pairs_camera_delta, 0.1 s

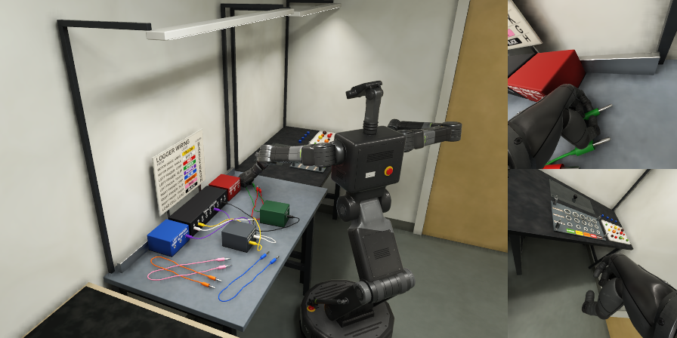R 735 -99 2425, 1 90 43, -45 -38 81, 16, tips 17 25 106, 17 69 107, 6 44 74, -10 40 66, -22 39 60. L -55 102 2439, -7 73 68, 97 -11 21, 0, tips 18 -37 105, 19 -59 107, 6 -43 66, -10 -40 59, -21 -40 53. Base. Camera 1947, -1 -90 -43

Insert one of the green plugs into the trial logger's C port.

R: position x=+0 y=+0 z=+0 grip=+1 thumb thumb_x=+0 thumb_y=+0 thumb_z=+0 index index_x=+0 index_y=+0 index_z=+0 middle middle_x=+0 middle_y=+0 middle_z=+1 ring ring_x=+0 ring_y=+0 ring_z=+0 little little_x=+0 little_y=+0 little_z=+0 | L: position x=+0 y=-3 z=-2 thumb thumb_x=+3 thumb_y=-20 thumb_z=-13 index index_x=+4 index_y=+20 index_z=-13 middle middle_x=+0 middle_y=-1 middle_z=-2 ring ring_x=+0 ring_y=-1 ring_z=-1 little little_x=+0 little_y=-1 little_z=-2
